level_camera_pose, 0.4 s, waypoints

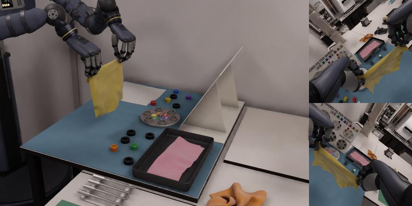R -211 405 1151, 4 99 10, 94 0 -34, 0, tips 16 42 124, 21 56 125, 3 51 125, -13 48 121, -27 51 109. L -124 406 1305, -6 100 -8, -77 0 63, 0, tips 15 -35 123, 20 -49 125, 4 -48 124, -13 -47 122, -28 -49 109. Base. Camera 670, 1 41 91, 100 -2 0
R447601538504599510594500466000t500500500i500500500m500500500r500500500l500500500 L469602576494600492423500563000t500500500i500500500m500500500r500500500l500500500 B500500500

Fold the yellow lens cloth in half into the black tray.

R444602538504599510595500468000t501509496i499496498m500497498l500499500 L465603576494600492422500563000t502491497i500505498m500501499r500499500
